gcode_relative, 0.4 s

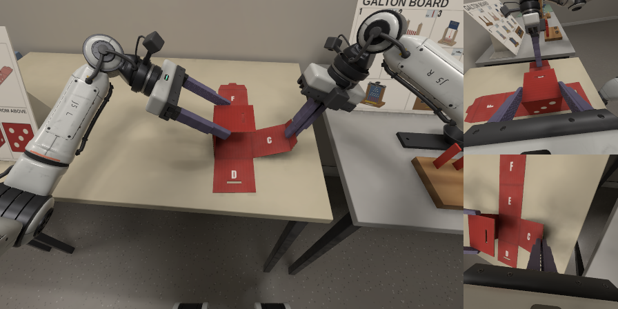R 524 -154 46, 0 38 -93, 1 -93 -38, 3. L 524 18 97, 1 -82 -57, -100 0 -1, 93. Base. Head 0 52. Camera 145 -1 434, 62 0 -78, 0 -100 0

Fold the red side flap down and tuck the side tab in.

T1 G91 G1 X0.1 Y48.4 Z52.6 A-16.6 B0.0 C0.4 S5.7
T2 G91 G1 X0.0 Y0.0 Z0.0 A0.0 B0.0 C0.0 S83.6
